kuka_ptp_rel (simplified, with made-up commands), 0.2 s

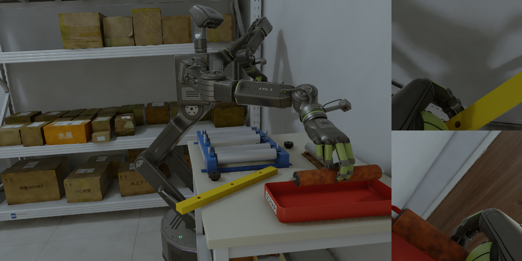R joints 79 60 -80 48 35 -59 71, 571 -709 84, 12 -27 -95, 37 -88 30, 29, tips 15 24 124, 23 68 125, 6 68 125, -10 43 56, -22 42 51. L joints 130 16 -110 136 105 -95 166, 300 110 149, 0 -1 -100, -54 -84 1, 23, tips 15 -28 124, 24 -66 126, 7 -66 125, -10 -43 56, -22 -42 51. Torso joints 356. Base. Camera 468 -1407 380, -32 91 -27, 95 32 -5

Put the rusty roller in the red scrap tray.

R: PTP_REL {A1 -2.20, A2 0.10, A3 0.01, A4 0.39, A5 -0.60, A6 1.14, A7 2.10}
R: GRIP(14.6)
R: SET_thumb({thumb_x 1.3, thumb_y 0.0, thumb_z -0.1})
R: SET_middle({middle_x 0.1, middle_y -1.5, middle_z -1.7})
L: GRIP(8.1)
